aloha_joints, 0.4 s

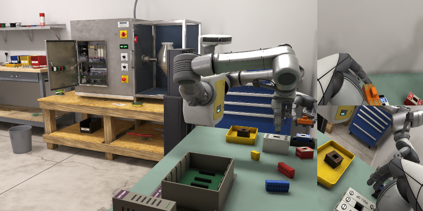R joints -54 118 62 84 150 -92 -81, 469 -513 919, 0 0 -100, -1 100 0, 72, tips 11 7 134, 26 95 135, 7 95 135, -11 44 71. L joints 101 13 -67 82 -129 55 -58, 555 -354 911, -1 -78 -63, -100 1 0, 29, tips 14 -19 134, 17 -82 135, 7 -48 68, -11 -47 60. Torso joints 461. Base. Camera 536 -1584 1218, -44 87 -22, 89 45 -1
[1.763, 0.225, -1.171, 1.439, -2.252, 0.964, -1.019, 0.28, 0.014, -0.019, 0.134, 0.017, -0.082, 0.135, 0.007, -0.048, 0.068, -0.011, -0.047, 0.060, -0.943, 2.068, 1.091, 1.467, 2.616, -1.602, -1.415, 0.70, 0.011, 0.007, 0.134, 0.026, 0.095, 0.135, 0.007, 0.095, 0.135, -0.011, 0.044, 0.071, 0.461, 0.000, 0.000, 0.000]

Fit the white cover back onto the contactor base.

[1.795, 0.101, -1.173, 1.277, -2.251, 0.946, -1.045, 0.14, 0.016, -0.042, 0.129, 0.019, -0.059, 0.130, 0.007, -0.048, 0.068, -0.011, -0.047, 0.060, -0.868, 2.070, 0.936, 1.510, 2.630, -1.519, -1.464, 0.70, 0.011, 0.006, 0.134, 0.026, 0.095, 0.135, 0.007, 0.095, 0.135, -0.011, 0.044, 0.072, 0.461, 0.000, 0.000, 0.000]
